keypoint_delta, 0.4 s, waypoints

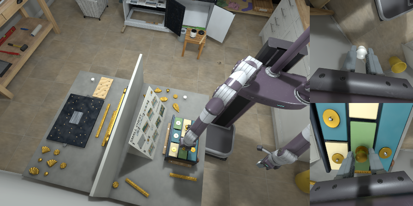R 226 1123 304, -1 100 -1, 100 1 3, 36. L 658 1052 188, 0 100 0, 80 0 60, 26. Base. Camera 1255, 2 87 49, 100 -3 0

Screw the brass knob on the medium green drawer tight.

R501500501520500456477500541 L500500500481500485520500515 B500500500
